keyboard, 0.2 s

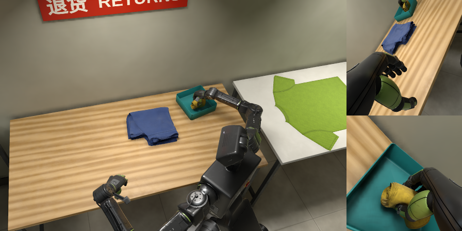R 292 1605 1470, -1 100 3, -51 -3 86, 21, tips 15 29 124, 21 64 126, 4 65 125, -13 60 122, -27 61 109. L -150 1410 685, 3 100 8, -33 8 -94, 59, tips 15 -10 125, 21 -84 125, 4 -84 125, -13 -85 121, -28 -87 110. Base. Camera 1673, 6 77 64, 100 -8 0

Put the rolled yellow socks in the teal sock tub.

R> d1 f4 s3 x3
